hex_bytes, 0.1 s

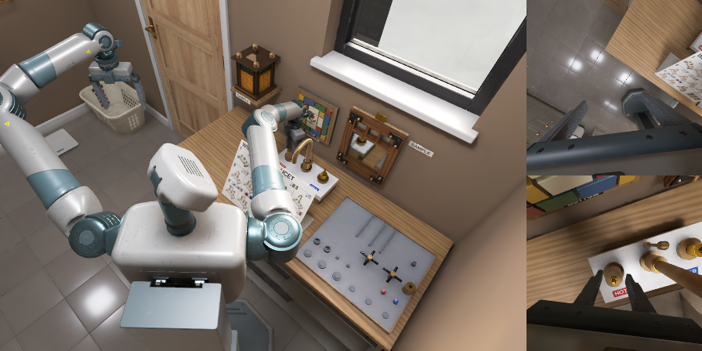R 163 1153 1095, 0 100 0, 36 0 -93, 53. L -492 766 942, 0 100 0, 100 0 -2, 128. Base. Camera 1279, 2 78 63, 100 -2 0

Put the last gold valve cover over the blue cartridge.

80480166E80080080095B800800800800800800000800800800
